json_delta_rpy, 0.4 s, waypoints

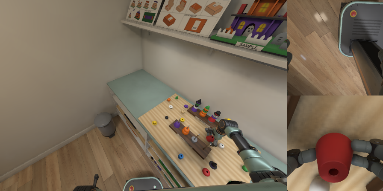R 393 -549 821, 1 0 -100, 94 -33 1, 43, tips 0 -32 130, 12 28 130, -12 27 131. L 124 249 806, 0 0 -100, -1 -100 0, 126, tips 0 75 145, 12 -74 147, -12 -74 147. Base. Camera 132 -6 1614, 70 -4 -71, -5 -100 0

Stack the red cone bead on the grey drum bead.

{"right": {"position": {"x": 14.1, "y": 50.5, "z": 73.2}, "rotation": {"roll": 0.1, "pitch": 0.4, "yaw": 2.1}, "grip": 0.21, "thumb": {"thumb_x": 0.0, "thumb_y": 5.5, "thumb_z": -1.5}, "index": {"index_x": 0.0, "index_y": -4.2, "index_z": -0.8}, "middle": {"middle_x": 0.0, "middle_y": -4.0, "middle_z": -1.5}}, "left": {"position": {"x": -0.1, "y": 0.1, "z": 0.0}}, "base": {"forward": -0.2, "left": 0.2, "turn_left": 0.0}}
